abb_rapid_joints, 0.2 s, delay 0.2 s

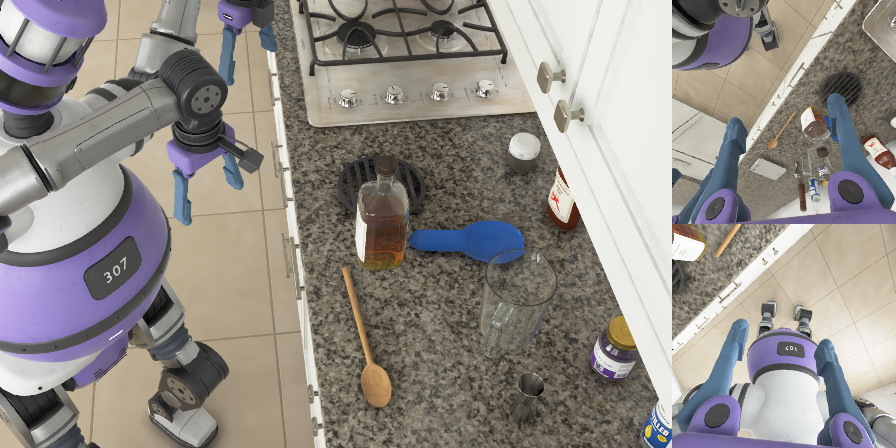R joints 139 0 -98 73 -40 97 -101, 372 58 1267, 0 1 -100, -11 -99 -1, 83. L joints 20 136 26 113 -25 104 -140, 234 301 1300, 0 -4 -100, -6 100 -4, 100. Torso joints 232. Camera 1017 -504 2171, -39 53 -75, 79 61 2
T_ROB_R: MoveAbsJ [139.3,-0.1,-98.0,72.9,-40.5,97.5,-100.6], vmax, fine, tool0;
T_ROB_R: g_MoveTo 83.4;
T_ROB_L: MoveAbsJ [19.7,136.1,26.1,113.5,-24.8,104.3,-140.1], vmax, fine, tool0;
T_ROB_L: g_MoveTo 100.0;
Set_torso [232.0];

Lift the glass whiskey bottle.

T_ROB_R: MoveAbsJ [144.1,-2.7,-105.1,70.3,-32.9,93.4,-68.0], vmax, fine, tool0;
T_ROB_R: g_MoveTo 68.0;
T_ROB_L: MoveAbsJ [23.1,129.6,14.5,113.8,-23.4,96.9,-127.3], vmax, fine, tool0;
Set_torso [232.9];
